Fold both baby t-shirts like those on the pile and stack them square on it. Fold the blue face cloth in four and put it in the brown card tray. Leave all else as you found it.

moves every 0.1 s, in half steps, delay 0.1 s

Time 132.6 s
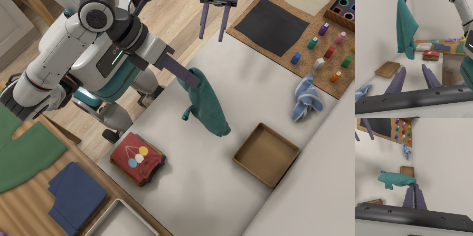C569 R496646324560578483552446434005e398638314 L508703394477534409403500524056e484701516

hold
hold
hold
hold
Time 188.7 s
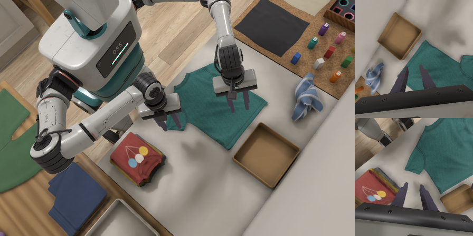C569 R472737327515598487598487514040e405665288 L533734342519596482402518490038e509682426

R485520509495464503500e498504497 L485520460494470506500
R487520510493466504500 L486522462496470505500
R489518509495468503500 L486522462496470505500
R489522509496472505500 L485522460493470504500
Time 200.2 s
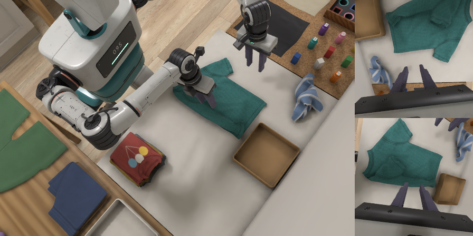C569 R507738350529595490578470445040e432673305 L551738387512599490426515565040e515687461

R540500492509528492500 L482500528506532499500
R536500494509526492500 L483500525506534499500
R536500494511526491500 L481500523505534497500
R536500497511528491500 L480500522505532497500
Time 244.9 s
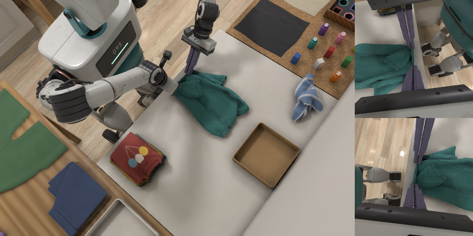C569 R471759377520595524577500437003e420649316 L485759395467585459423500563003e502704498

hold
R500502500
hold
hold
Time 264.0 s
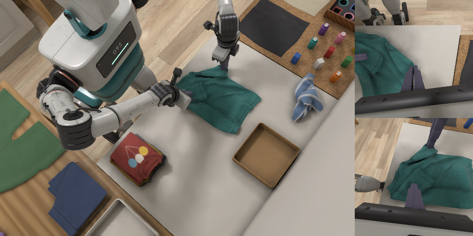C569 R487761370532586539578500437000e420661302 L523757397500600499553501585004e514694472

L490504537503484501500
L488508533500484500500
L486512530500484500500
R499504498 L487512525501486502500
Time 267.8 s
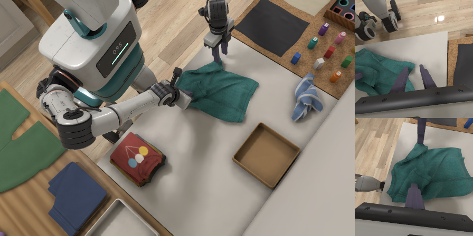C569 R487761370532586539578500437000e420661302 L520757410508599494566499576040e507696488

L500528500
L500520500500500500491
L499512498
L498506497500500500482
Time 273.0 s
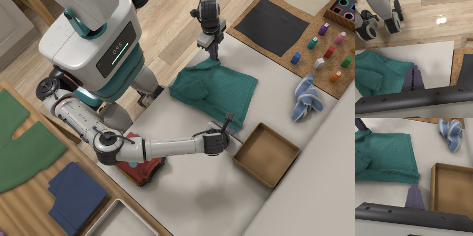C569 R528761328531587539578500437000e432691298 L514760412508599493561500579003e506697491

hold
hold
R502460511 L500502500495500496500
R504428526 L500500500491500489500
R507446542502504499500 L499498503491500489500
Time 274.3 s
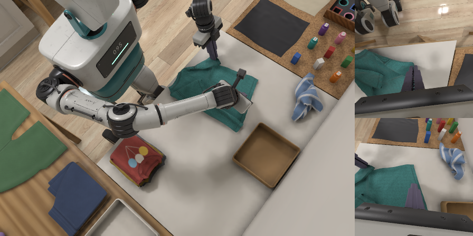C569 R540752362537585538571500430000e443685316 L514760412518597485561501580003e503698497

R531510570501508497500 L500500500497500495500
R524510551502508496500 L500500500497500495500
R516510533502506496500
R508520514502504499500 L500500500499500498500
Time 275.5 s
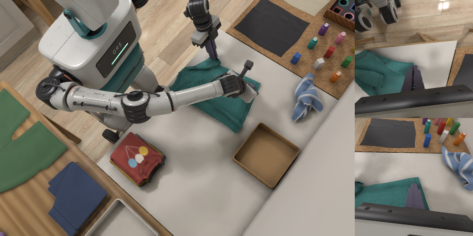C569 R551761375543583537565500424000e450694330 L514760412522596483561501580003e501699499

R510506459499518498500
R505506459499522498500
R503506458501524497500e491472477
R500506458501524497500
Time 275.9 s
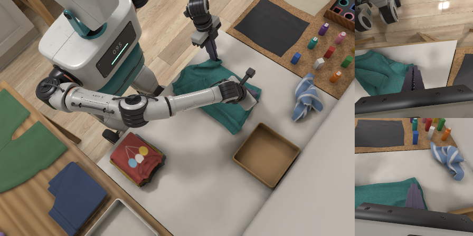C569 R552761367548582532555500416000e449692326 L514760412522596482561501580003e501699499

R498508459499522498500
R499508472500514500500
R499508484
hold
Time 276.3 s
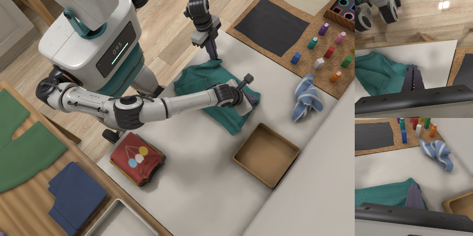C569 R552761361553580527544501410000e447687323 L514759412522596482561501580003e501699499

L499502503501500502500
hold
R500502493497500502510 L498500501
R500480496 L500498496498500497500
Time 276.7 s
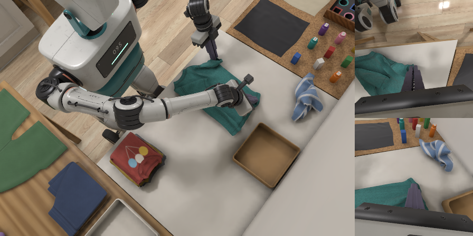C569 R552761361553580527544501410000e447687322 L514760412522596482561501579003e501699499

R503456501497504499516 L501494490493500493500
R503454508499516498500 L504494491493500493500
R502470511500526500506 L504498495
R501482509500532500500e499462533 L502500496499500498500
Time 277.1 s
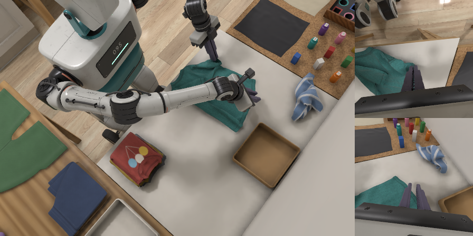C569 R552754361555580523539500408016e446681324 L514759410525594479561501579003e501699499

R503484508500534500506e500468538 L502498496498500497500
R503486508500534500500e501476539 L501498497
R503488508500532500500e502486534
R500494504500520500500e504502510 L501500497499500498500
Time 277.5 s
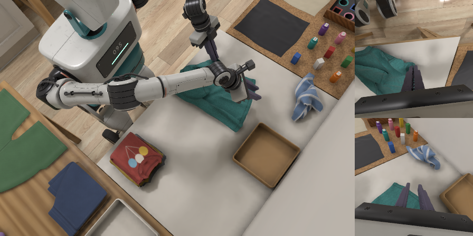C569 R553750363559580507512500401028e446674332 L515759410527594478561501579003e501699499

R501498502e503520482
Re504532469 L500500500
Re504536469
Re504540472
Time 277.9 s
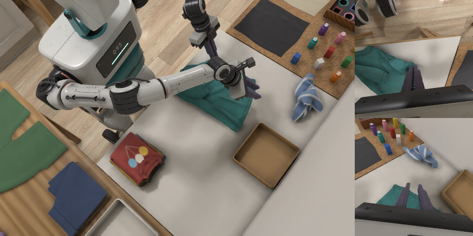C569 R553749364559580504506500400028e447678331 L515758409528593478561501579003e501699499

Re503542475
Re505546478
Re506548482
R500500500499500498506e506548487
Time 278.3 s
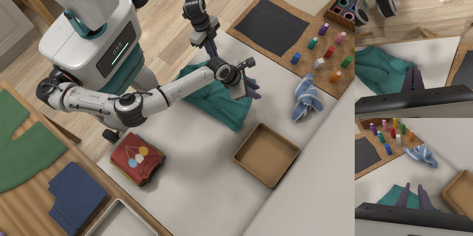C569 R553749364559580504506500400028e448687325 L515758409528593478561501579003e501699499

R503498501499510498500e506532501
R502496503500524500512
R503496508500532500500 L500500500497500499500
R505496509499532498500 L500500500496500498500
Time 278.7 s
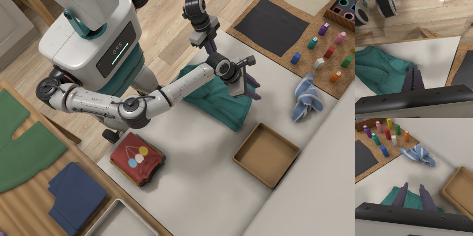C569 R553749364559580497495500400040e449693326 L515758409528593477561501579003e501699499

R503496505501524497500
R501498502
R500500500500502500500 L499500498
hold
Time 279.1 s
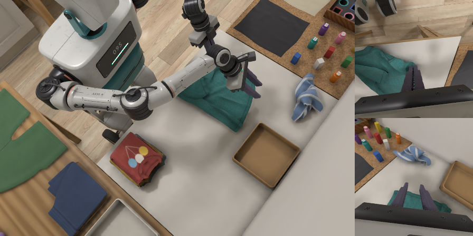C569 R554748365559580489481500402040e451692332 L515758409529593476561502579003e500699500

hold
hold
R474510474
R449520447
R443522441
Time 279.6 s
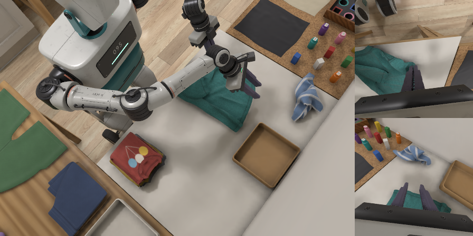C569 R552749363559580488481500402040e450691329 L515758409529593476561502579003e500699500

R452524452
R465524465
R475526475
R486528485
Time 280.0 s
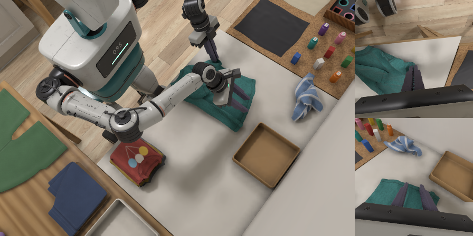C569 R542754353560579489481500402040e443691313 L515758409529593476561502579003e500699500

R494530494
R499526498
R497520495498502501500 L502500499
R491510485500506500500 L505502492
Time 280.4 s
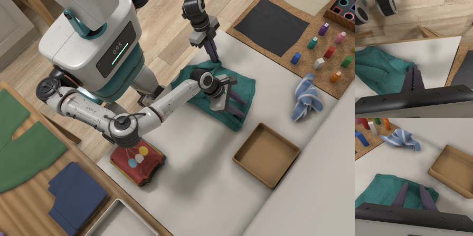C569 R540760351559580489481500402040e443694311 L515758409529593476561502579003e500699500

R485506472501512502500 L508502486
R480506460499514503500 L509502480
R477506455498514501500 L509502476
R476506458500512500500 L509502476501502497500
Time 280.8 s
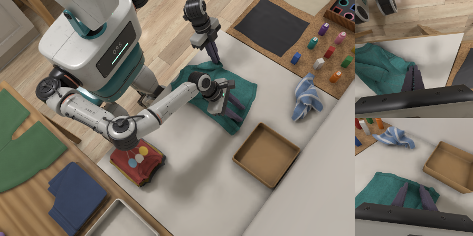C569 R537761346558580484474500403040e441694309 L516759407529593476561502579003e502699497

R480506463501510502500 L509500480502506496500
R480506468501510502500 L506500482503508498500
R480506472501510502500 L505500485502510499500
R485506476499510503500e494492494 L504500488502510499500
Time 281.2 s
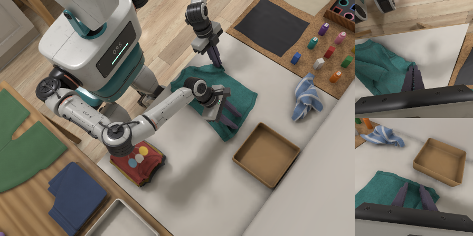C569 R533761339558579480468500405040e438693304 L518759402529593477563500577003e505699492

R491502485499510503500 L502500492502508499500
R496488493 L501500494502504499500
R499470498
R502458503
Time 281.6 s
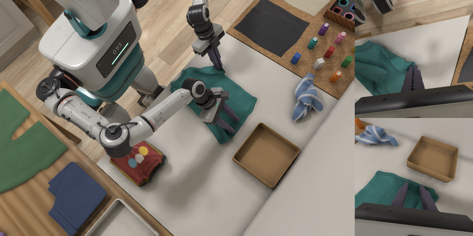C569 R531760335555580476461500408040e437691303 L518759400529593476568498573003e506699491

R507458507
R509474511500496500500
R514488515499494498500
R522496524499492498500
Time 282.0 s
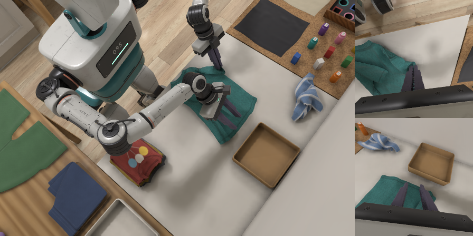C569 R531752336555580477461500408040e437688304 L518759400529593476568498573003e506699491

R528498534500490500500
R535498542500490500500
R543498546501492497500
R550498554501492497500
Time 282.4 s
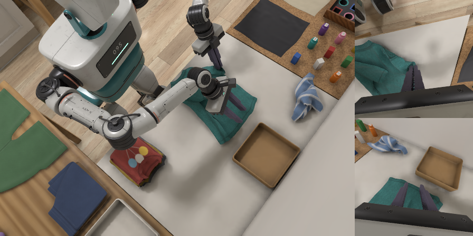C569 R538751343557580480468500405040e441689310 L518759400529593476568498573003e506699491

R554498561499490498500
R559498569499490498500
R558500567501492497500
R537500541
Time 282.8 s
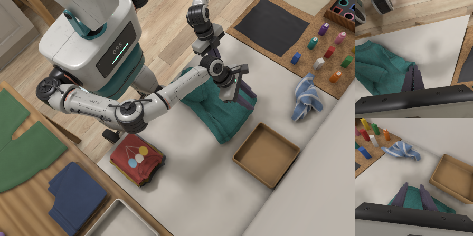C569 R550751356559579484475500403040e448692324 L518759400529593476568497573003e506698491

R513498513500498500500
hold
hold
R494524509501500497504
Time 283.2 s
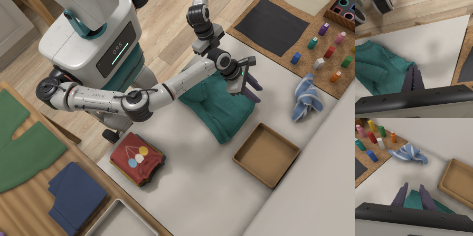C569 R554751362559579486477500403040e451694332 L518759400529593476568498573003e506699491

R488546515
R490546511500500500500
R497530502
R500520500
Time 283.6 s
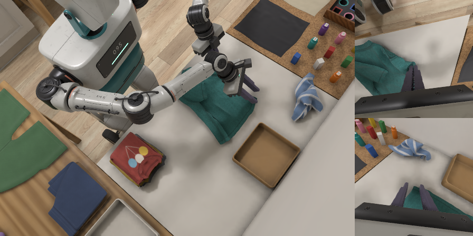C569 R553758364560579486477500403044e451697331 L518759400529593476568498573003e506699491

R500512500500500500490
R499506498
R500504496500500500479
R497504492
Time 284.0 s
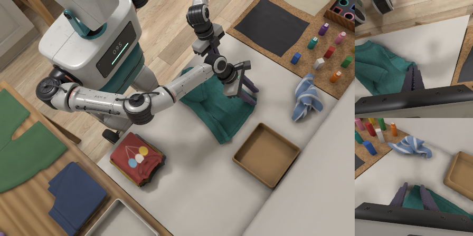C569 R553761364560578486477500403044e451698331 L518759400529593476568498573003e506699491

R496504490501500502475
R497504492
R497504492500500500495
R496504490
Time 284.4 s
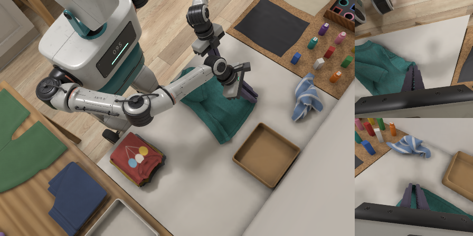C569 R552761362560579486477500403013e450698329 L518759400529593476568498573003e506699491

R497504492501500502495
R499504494
R499504494
hold
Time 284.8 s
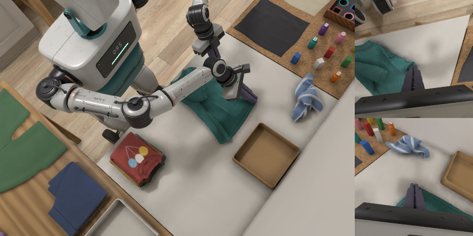C569 R552761361560579486477500403003e450698328 L518759400529593476568498573003e506699491

hold
hold
R499488494499502503500 L498478497500498500500
R496472490500504504500 L494456494498496501500e502478492
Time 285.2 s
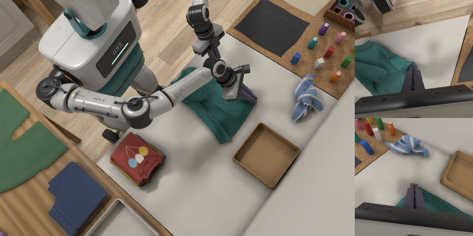C569 R552760360560579486477500403003e450698327 L518758400529593476568498573003e506699491

R494466490500504504500 L490450492498496501500e503474486
R492470486500506504500 L488456488498496501500e506478482
R491474482500508504500 L484464482
R488478481503510505500 L479466478497498499500
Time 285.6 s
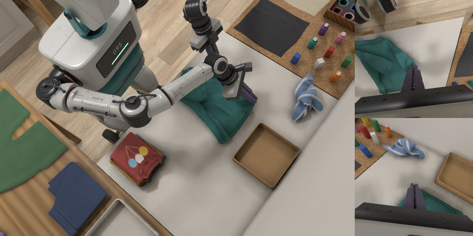C569 R550754358557581484473500404003e450694327 L516748397529593476566499575003e507694488

R485482479503512505500 L474470469496496498500
R481484474500514504500 L468474463
R478486469500512504500 L462476458497498499500
R478490469502510503500 L462480458496498498500
